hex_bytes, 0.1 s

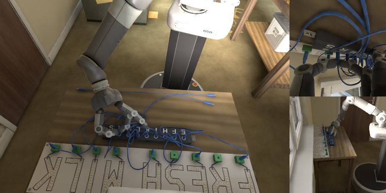R -86 595 249, 36 61 -71, 89 0 45, 0, tips 0 -13 156, 30 103 173, 0 10 159, -30 97 176. Base. Camera 645, 1 82 58, 100 -2 0

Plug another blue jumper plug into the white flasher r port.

7F47F77F4800800800EFA80078A8298008467CA8008A58358008397D8800800800
